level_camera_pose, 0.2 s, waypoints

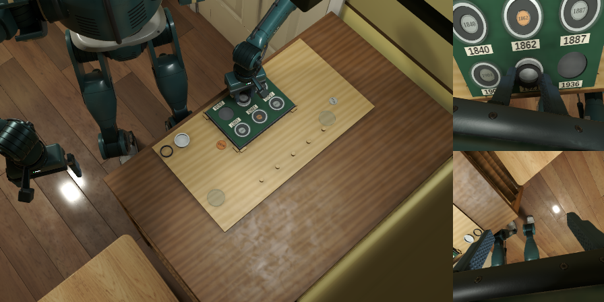R -390 1046 379, 0 100 0, -96 0 -27, 110. L 67 1283 736, 1 100 0, -93 0 -36, 37. Base. Camera 2141, 1 92 40, 100 -1 0
R403762345500600500404500473110 L517821434501600500407500464037 B500500500

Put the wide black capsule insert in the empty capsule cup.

L517821434502600498407501464032
